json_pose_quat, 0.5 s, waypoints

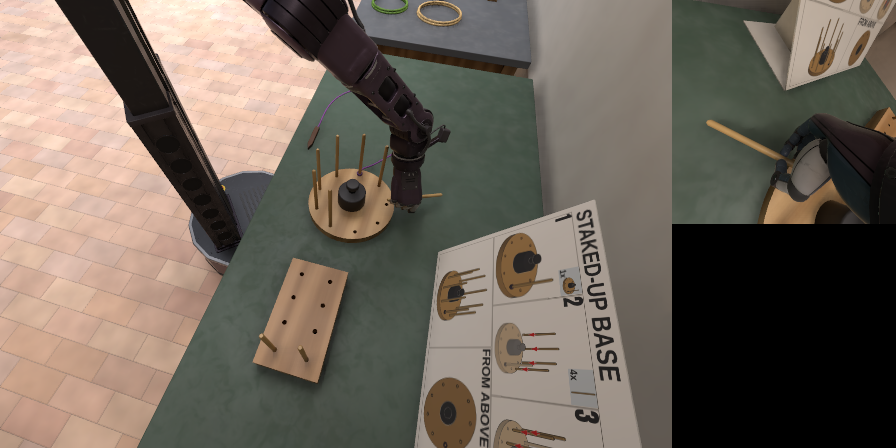R 363 -546 39, 13 29 -95, -28 -91 -32, 0, tips 14 29 91, 16 46 92, 6 37 56, -8 34 50, -18 34 45. Base. Camera 34 -858 628, 22 46 -86, 91 -42 1
{"arm": {"position": [0.363, -0.546, 0.039], "rotation": [0.156, -0.975, 0.151, -0.045], "gripper": 0.000, "thumb": [0.014, 0.029, 0.091], "index": [0.016, 0.046, 0.092], "middle": [0.006, 0.037, 0.056], "ring": [-0.008, 0.034, 0.050], "little": [-0.018, 0.034, 0.045]}, "base": [0.000, 0.000, 0.000]}

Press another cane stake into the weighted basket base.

{"arm": {"position": [0.364, -0.547, 0.046], "rotation": [0.155, -0.976, 0.149, -0.044], "thumb": [0.015, 0.033, 0.089], "index": [0.016, 0.042, 0.090], "ring": [-0.008, 0.035, 0.050]}}
